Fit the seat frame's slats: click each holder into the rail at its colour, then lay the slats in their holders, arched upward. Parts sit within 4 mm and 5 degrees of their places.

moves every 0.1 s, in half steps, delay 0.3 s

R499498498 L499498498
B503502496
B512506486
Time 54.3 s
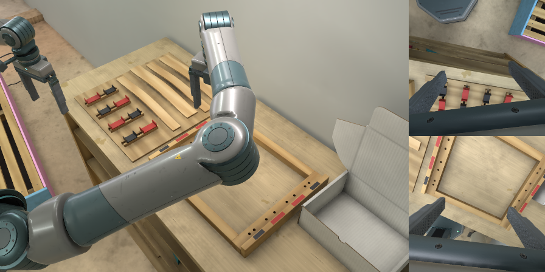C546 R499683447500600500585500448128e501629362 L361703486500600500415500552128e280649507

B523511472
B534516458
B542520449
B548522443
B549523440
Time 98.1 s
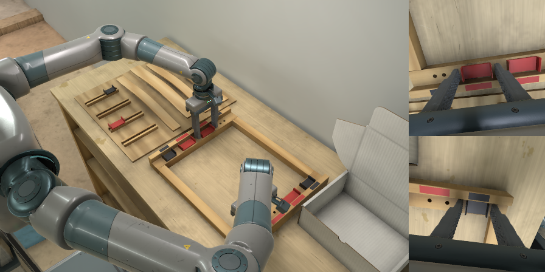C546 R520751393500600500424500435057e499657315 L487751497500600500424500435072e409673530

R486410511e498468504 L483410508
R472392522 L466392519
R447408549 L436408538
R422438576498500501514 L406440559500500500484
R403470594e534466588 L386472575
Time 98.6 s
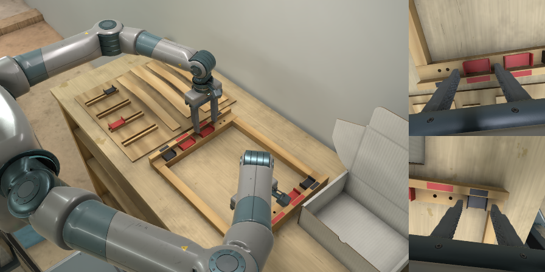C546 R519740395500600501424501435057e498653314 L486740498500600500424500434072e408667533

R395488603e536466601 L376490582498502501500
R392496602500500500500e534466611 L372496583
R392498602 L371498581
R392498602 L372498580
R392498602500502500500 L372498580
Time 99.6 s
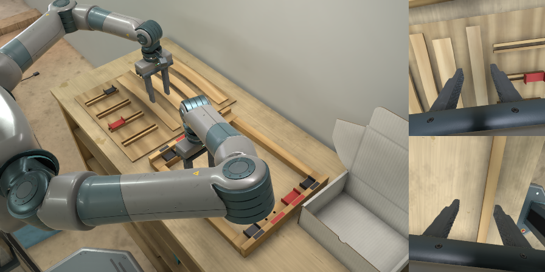C546 R481732434501600499423500436071e508641357 L440732529500600500424500435056e361663561

R392498602e475490652 L374498579
R392500602501502502500e466494651 L374498579
R394500601e458498647 L374498579500502503500
R395498603e450500644 L374498579
R394498601e442502640 L375500578
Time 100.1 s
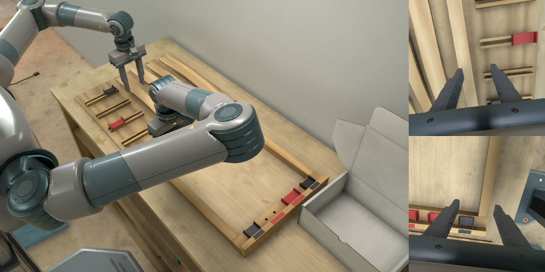C546 R459732455500600499423500436071e505638389 L414732546501600499423500436056e331663566

R394498601 L383508574
R394498601 L395518564
R395500600 L426530545
R395500600503502500500 L457534523
R397500602e410508612 L483526508
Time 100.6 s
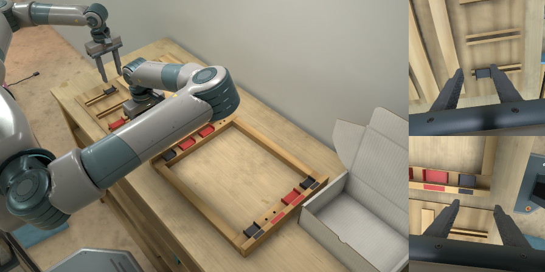C546 R438732476500600499423499436071e493637418 L390733562500600499423499437056e305664563

R397498602e404512608
R394498601e399514602 L499504498
R394500598
R400508593
R412518582
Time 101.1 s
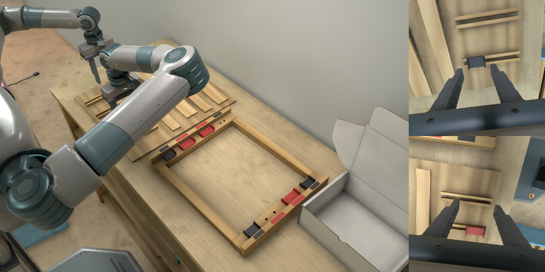C546 R417732498500600499422500437071e475640441 L385738566500600499423499437056e300666562

R439530558
R466534532
R487528513
hold
R499504498
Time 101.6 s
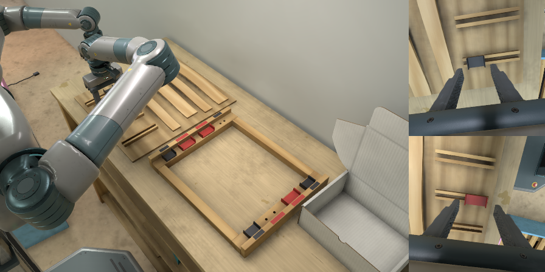C546 R401736513500600499422500437071e458645455 L384739566500600499423499437056e300666562

hold
hold
hold
hold
R503498495 L501496494
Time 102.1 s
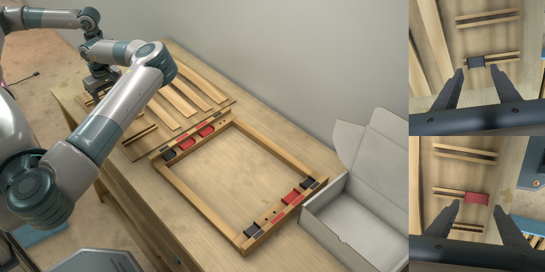C546 R400738514500600500422500437071e458647455 L385738566500600499423499437056e300666562

R502498493 L502496493
R502498493
hold
hold
hold
R500518497 L500518497502502499500
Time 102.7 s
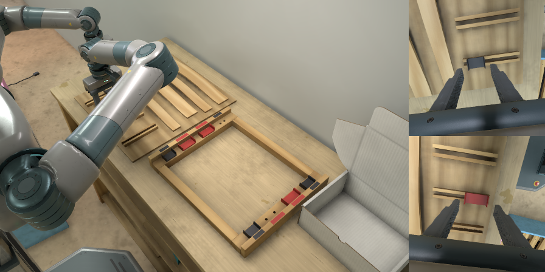C546 R401738513500600500422500437071e458647455 L385738565500600499423499437056e300666562

R502538499 L500538497
R502560499 L500560497
R499568498 L502568499e510516503
R500562497 L502562499
R499548496 L500548497
R500528497 L499526496
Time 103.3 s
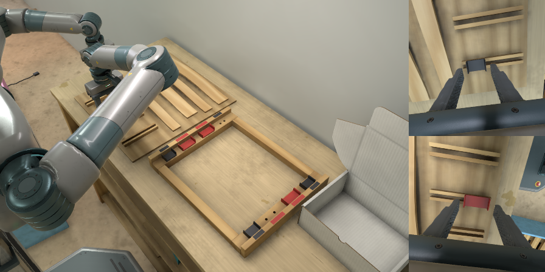C546 R401746514500600500422500437071e458652456 L385746565500600500422500437056e301668562

L499512496
hold
hold
hold
R499498496500500500460 L500496497500500500460
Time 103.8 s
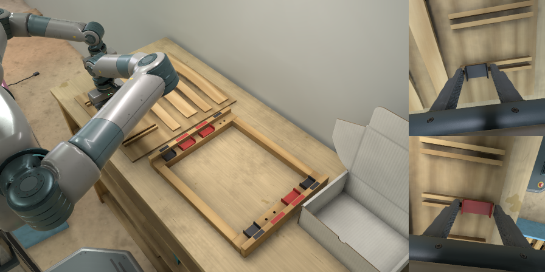C546 R401753514500600500422500437071e458656457 L385753565500600500422500437056e302670562

R499498496500500500460 L500496497500500500460
R499498496500500500460 L500496497502500499460
R500498497500500500490 L499498498502500499490
R500484497500500500490 L499486498500500500490
R500458497500500500490 L499466498500500500490
R505424493 L500440497
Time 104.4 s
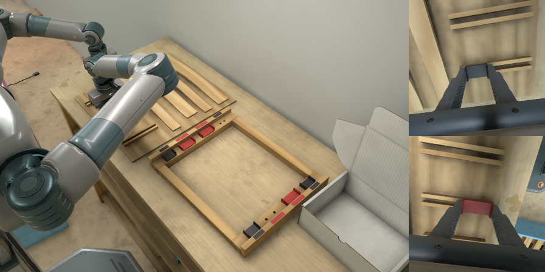C546 R401753514500600500422500437059e458656457 L385753565500600500422500437044e301670562

R514392486 L501424494
R534386468 L508416491
R562404446 L520416487
R589438425e583448427 L540424479
R607466413 L559438471
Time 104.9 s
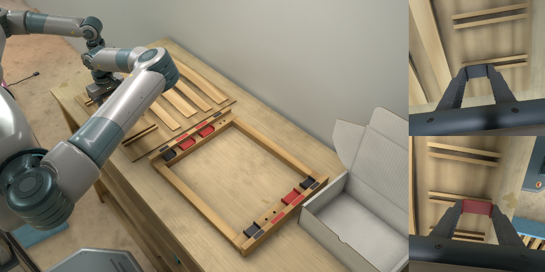C546 R403738512500600500422500437059e461647453 L385742565501600500422501437044e300667562

R617486406 L580456460
R617496403 L603474450501498502500e609486519
R615498404 L620486442e628488517
R615498404499498498500 L629494437e641494511
R617498403 L632498435e641496504
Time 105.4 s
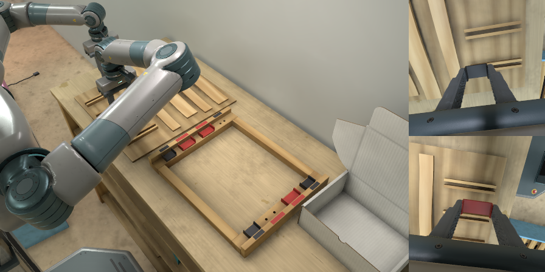C546 R421731498500600500422500437059e480639436 L396731560500600500422500437044e313663565

R617498403 L632498435
R617498403 L632498435
R615498404 L632496435
R615498404e556506370 L632498435
R615498404e549506365 L632498435500498497500
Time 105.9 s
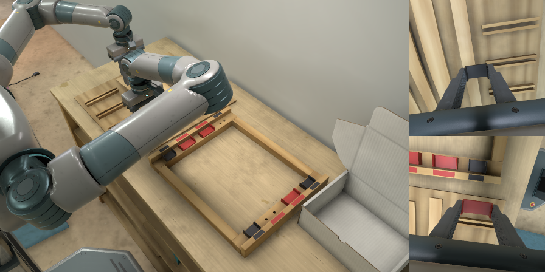C546 R445731479500600501423500436059e496638412 L422731548499600500423500436044e342662565

R617498403e541508364 L632498435
R615498404500498500500e533512364 L633498433
R615498404e524512369 L633498436
R615498404 L633498436
R615498404 L631498437
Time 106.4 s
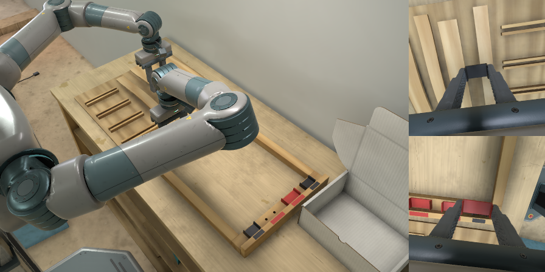C546 R469731460500600500423500436059e506639384 L449731536500600500423500436044e370662558

R615498404 L630496436502498499500
R615500404 L630496436
R615500404e494518395 L631496437
R615498407 L628500440
R615496407499498498500 L621504443500500497500
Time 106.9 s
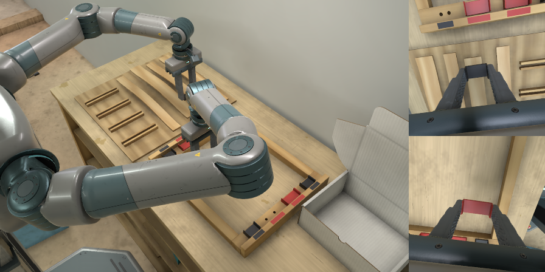C546 R495731439500600501423500436059e509643356 L479731521499600500424499435044e396662543

R615496407 L597512455
R615498407 L562524472
R610500411e487516441 L530526487
R604502416
R584510432
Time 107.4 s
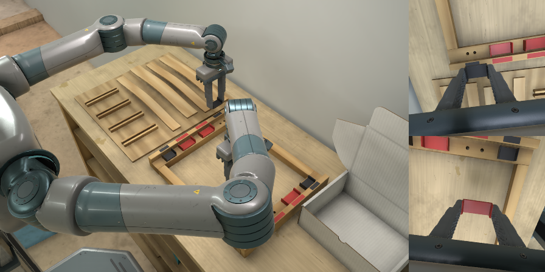C546 R517731421500600501424500435059e506647336 L500732511499600500424499435044e417664521

R555522454
R529526475
R510520490
R502508496
hold
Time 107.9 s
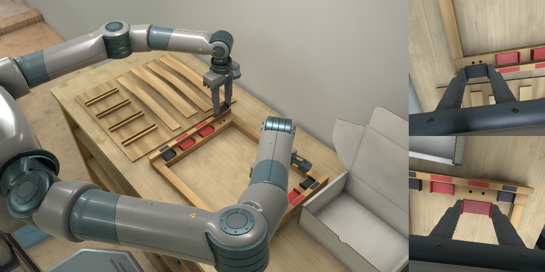C546 R535733407500600500424500435059e504650328 L503735510500600500424500435044e418665520

hold
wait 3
R494496505 L494498502
hold
hold
L494498502
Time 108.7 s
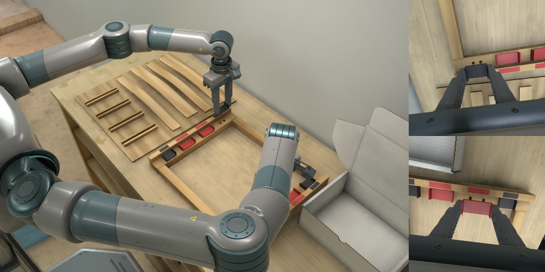C546 R536735406500600500424500435059e504651328 L503735510500600500424500435044e418665520

L496498501
hold
hold
R497522500 L497522500
R497544500 L497544500
R496562498 L497562500500498500500
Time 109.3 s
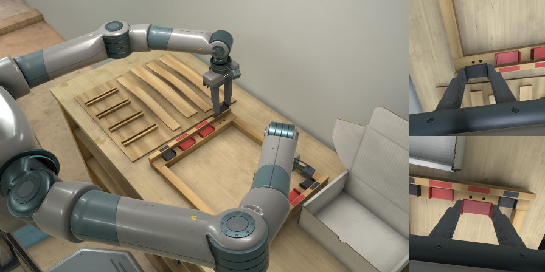C546 R536735407500600500424500435059e504651329 L503735510500600500424500435044e418665520

R496564498500498500500 L497564500
R496550498e507516515 L497552500
R497536500 L496536501
R496524501500500500500 L494524499
R497518500 L494518499499500498500
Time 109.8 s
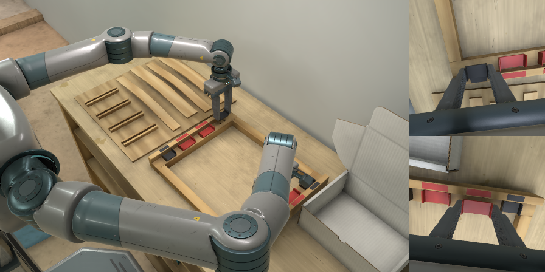C546 R536746406500600500424500435059e505655330 L503746510500600500424500434044e418671519

R497512500 L497512500
hold
hold
hold
R497512500 L497514500
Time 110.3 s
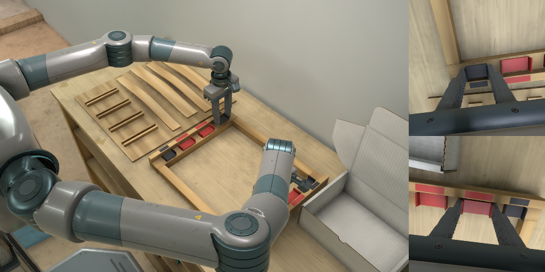C546 R536749406500600500424500435059e505656331 L503749510500600500424500434044e418673519

R497522500 L497522500
R497528500 L496530501
R497532500 L496532501
R497532500 L497534500
hold
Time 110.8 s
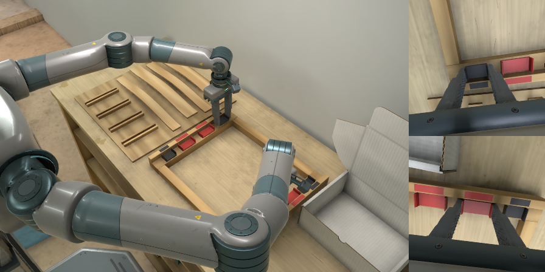C546 R536750406501600500424500435059e506656331 L503750510501600500424501435044e418674519

hold
R497524500
hold
hold
R497512500 L497512500
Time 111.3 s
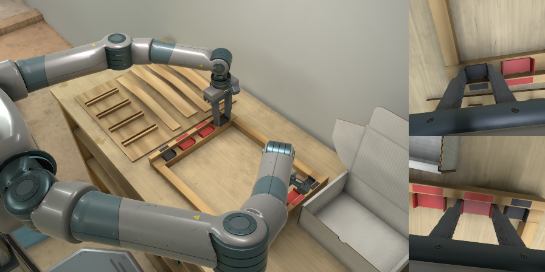C546 R536751406500600500424500435059e506657332 L503751510501600500424500435044e419675518

R497502500498500501513 L497502500500500500513
R497498500 L497500500
L494500499
R494490499500500500500
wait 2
R497494500 L497492500
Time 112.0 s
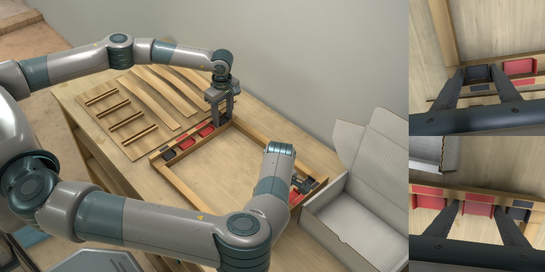C546 R536752407500600499424499435072e506657331 L503752511500600500424500435057e418675519

R498476501 L498472501
R500450500 L493446501
R501414502 L466420499
R504386499e493458495 L433410499
R510368500e492450496 L405424499
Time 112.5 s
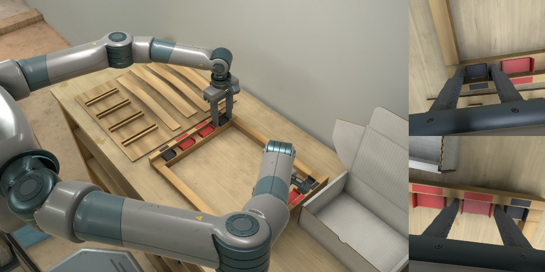C546 R536750406500600500424500435072e505656330 L503749510500600500424500435057e417673520

R516364500e494448505 L389446501
R520370500e496454511 L400468499
R520382500e496458511 L423480499
R516406498 L455490497
R510434497
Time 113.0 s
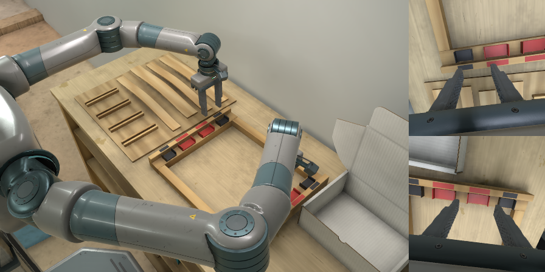C546 R538727406500600500424500435072e503647329 L489735510501600501424501435057e404665536

R505462496 L490498497
hold
L494498499
R497496502
hold
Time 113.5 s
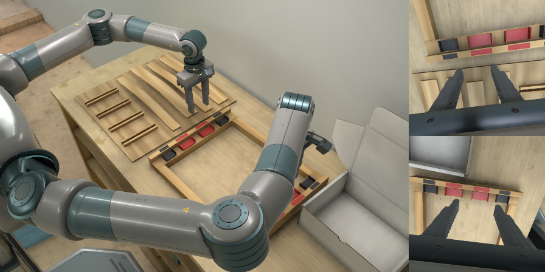C546 R541711406500600500424500435072e503642329 L481733510501600500424501435057e401664539

hold
R497498502 L497498502
R497498505 L494498505 B500500498
R496498511500498500500 L491498507500498500500 B500500496
R496498518500496500500 L486498511 B500500494
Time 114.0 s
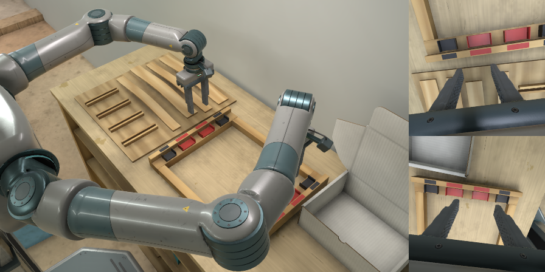C546 R541711406500600500424500435072e503642330 L481733510500600500424500435057e400664539

R496498524 L482498516500496500500 B500500492
R496498531500496500500 L479500522500494500500 B500500490
R496496537500494500500 L477500526500494500500 B500500489
R495496542500492500500 L472500529500494500500 B500500487
R494498548502492499500 L468498533500492500500 B500500485
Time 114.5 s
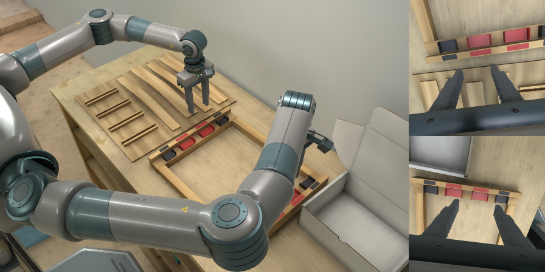C546 R541711405500600500424499435072e502642329 L482733509500600500424500435057e402664540

R494498553502492499500 L464498536500492500500 B500500483
R493498559502492499500 L461498538500490500500 B500500482
R494496563500490500500 L459498542500490500500 B500500481
R493496569500490500500e516492569 L457498546500490500500 B500500480
R494498573500488500500e516490572 L454498549500490500500e458496531 B500500478
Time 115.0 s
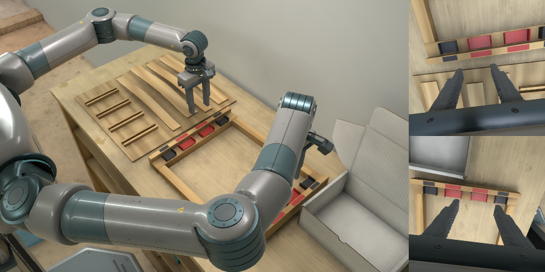C546 R541711404500600500424500435072e500641329 L482733509500600500424500435057e403664543

R494498576500488500500 L453498550500488500500 B500500477
R495498578500488500500 L451498551500488500500 B500500477
R493498579500488500500 L450498552500488500500 B500500477
R493498582500488497500 L448498556500488500500 B500500476
R491498583500488497500 L448498556498488501500 B500500475
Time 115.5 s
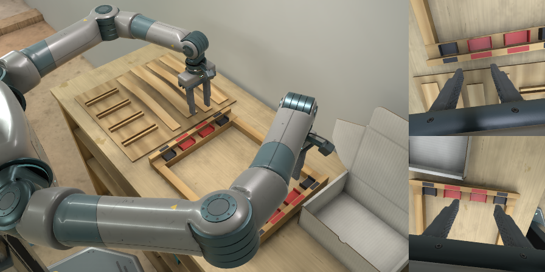C546 R541711403499600500424499435072e498639330 L483733508501600500424501435057e406663546

R491498583502488499500 L448498556498488501500 B500500475
R493498582500488500500 L448498556500488500500 B500500476
R496496582500488500500 L449498555500486500500 B500500476
R493498582500488500500e511496583 L449498555500486500500 B500500476
R493498579502488499500 L451498554501488502500 B500500477
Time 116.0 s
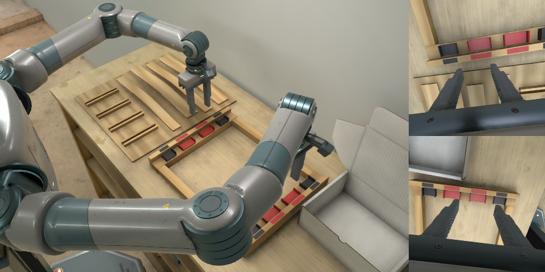C546 R541711403500600500423500436072e495639331 L483733508501600500423500436057e408663550

R494498576502488499500 L451498551501488502500 B500500478
R495496575502488499500 L454498549500488500500 B500500478
R496498572500488500500 L455498546500490500500 B500500479
R496500566500490500500 L459498545500490500500 B500500480
R495498562500490500500 L461498541500490500500e460496524 B500500482
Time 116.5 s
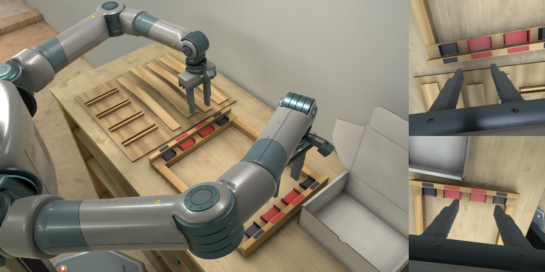C546 R541711403500600500423500436072e491638333 L483733508500600500424500436057e410664552

R496498557502492499500 L464498538500490500500 B500500483
R495498552502492499500 L466498534500492500500 B500500485
R495498545500492500500 L469498532500494500500 B500500487
R497498541500492500500 L474498528501494502500 B500500489
R496498534 L477498523 B500500490
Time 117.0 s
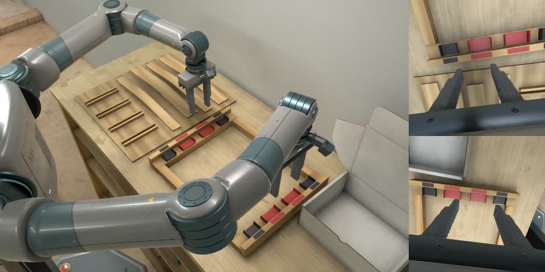C546 R541711403500600500423500436072e489639336 L483733508501600500424500436057e411663555

R497498528500496500500 L481498518500496500500 B500500492
R498498520 L484498512500496500500 B500500494
R497498515 L489498509 B500500496
R496498508500498497500
hold
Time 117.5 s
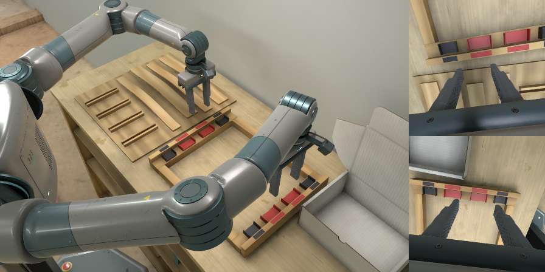C546 R541711404499600500424499435072e487639338 L482733509500600500424500436057e411663556

L497498500
R500498497500500500500
hold
hold
hold
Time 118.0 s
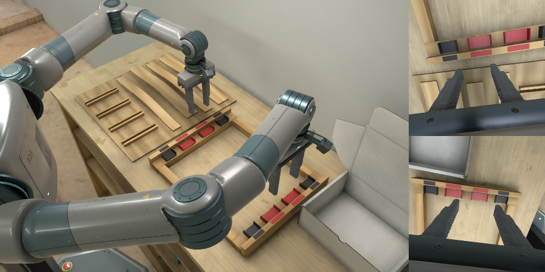C546 R541711405500600500424500435072e487639338 L482733509500600500424500435057e410663556

R496498498
hold
hold
hold
L480498510500500500493
L459496525
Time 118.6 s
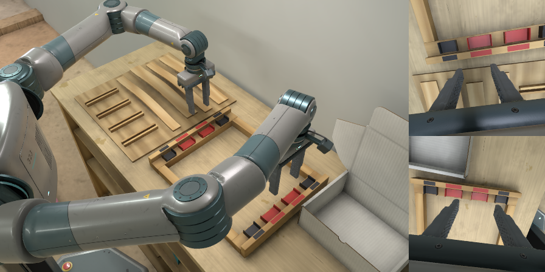C546 R541711405500600500424500435072e487639338 L482733509500600500424500435057e410663556

L429496546
L407496560
L393496571500502500500
L388496575
L387496576
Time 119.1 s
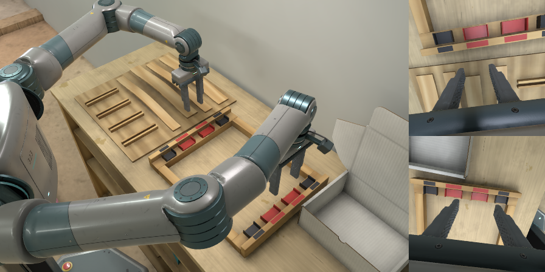C546 R541711405500600500424500435072e487639338 L473733515500600500424500435050e401664561

L388494575
L387494573
L386494575501502502500
L386496575
L388498575
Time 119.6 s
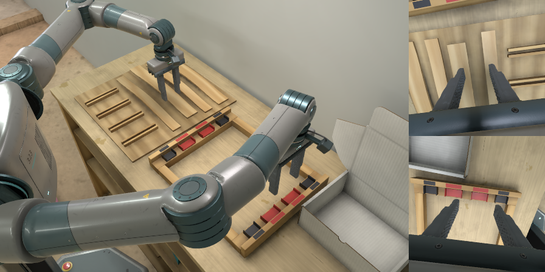C546 R541711405500600500424500435072e487639338 L451733531501600500423501436050e374665569

L396506569
L409516559
L437526539
L464530523
L486522508
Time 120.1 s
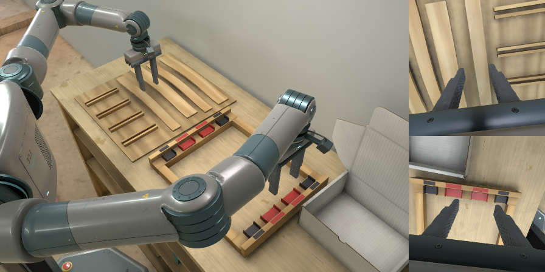C546 R541711405500600500424500435072e487639338 L429734546501600500423500437050e347665570

L494512502
hold
L498498497500500500500
L498498497
hold
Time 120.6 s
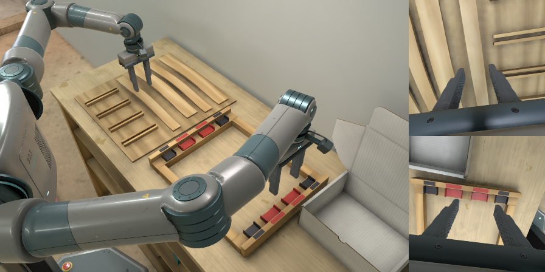C546 R541711405500600500424500435072e487639339 L425738550500600500423500437050e342666569

hold
hold
L501498494
hold
hold
L499496496
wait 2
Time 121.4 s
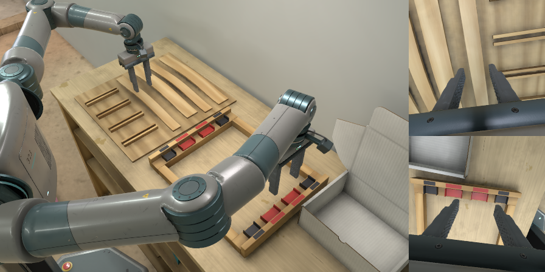C546 R541711405500600500424500435072e487639339 L425738549500600500423500437050e343666569

L499522498
L500548500
L498572501500502500500
L500578500
L499572498
L499558498
L499534498
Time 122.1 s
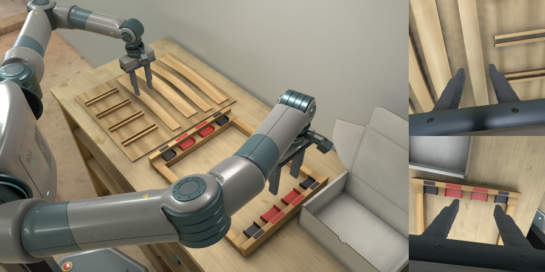C546 R541711405500600500424500435072e487639339 L425746549500600500422500437050e344667569

L498516497
hold
hold
hold
L499498498500500500460
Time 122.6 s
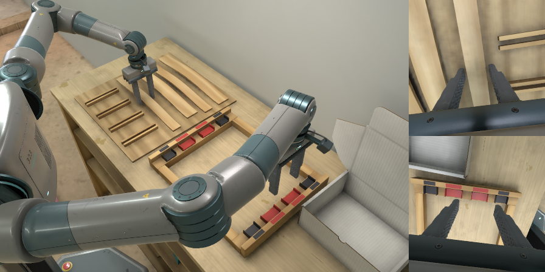C546 R541711405500600500424500435072e487639338 L425755549500600500422500437050e345668570

L499498498500500500460
L499498498500500500463
hold
L499484498
L499458498
L499422496
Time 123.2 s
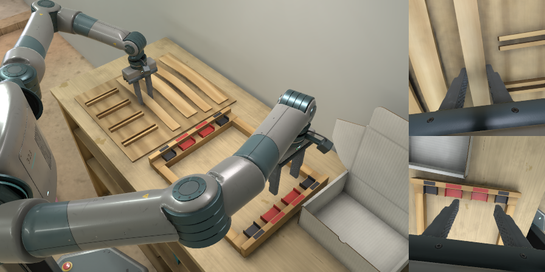C546 R541711405500600500424500435072e487639339 L425755549500600500422500437037e345668570

L501388492
L514382469
L532406434
Re501502507 L551442399e592490507
L563470379500498500500e621490505
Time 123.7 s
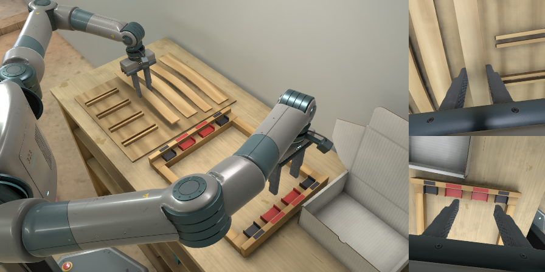C546 R541711405500600500424500435072e487639338 L426741548500600500422500437037e344666569

L568486370500498500500e634490499
L567494366e643492492
L566498364
L566498364
L568498363
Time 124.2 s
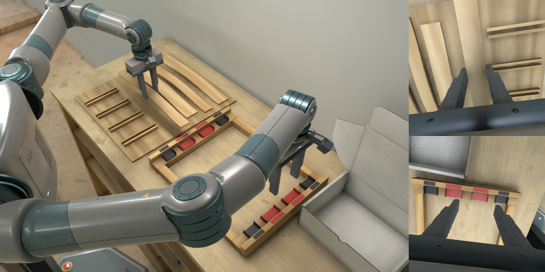C546 R541711405500600500424500435072e487639339 L438734526500600500423500436037e366664570

L569496364e655498455
L569496364499498498500e655498445
L569496364e652494431
L568498363e647498425
L569498364e641498417
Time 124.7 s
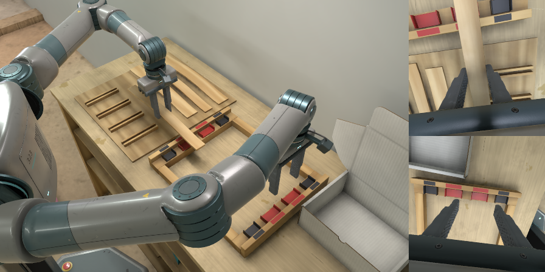C546 R541711405500600500424500435072e487639339 L452734499500600500423500436037e397664563

L569496364
L569496364
L566498364
L567498366500498500500
L567498366
